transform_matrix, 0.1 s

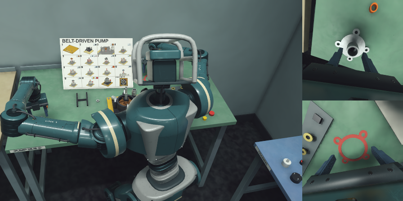R 561 -343 44, 0 0 -100, 85 53 0, 110. L 493 381 83, 1 0 -100, -16 -99 0, 59. Base. Camera -550 465 1082, 59 -44 -68, -54 -84 7
right matrix: -0.531 0.847 0.002 0.561 0.847 0.531 -0.004 -0.343 -0.005 0.000 -1.000 0.044; gripper: 0.110
left matrix: 0.988 -0.157 0.006 0.493 -0.157 -0.988 -0.001 0.381 0.006 0.000 -1.000 0.083; gripper: 0.059
base: 0.000 0.000 0.000

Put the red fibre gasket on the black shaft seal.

right matrix: -0.532 0.847 0.002 0.561 0.847 0.532 -0.004 -0.343 -0.005 0.000 -1.000 0.038
left matrix: 0.988 -0.157 0.006 0.493 -0.157 -0.988 0.000 0.381 0.006 -0.001 -1.000 0.083
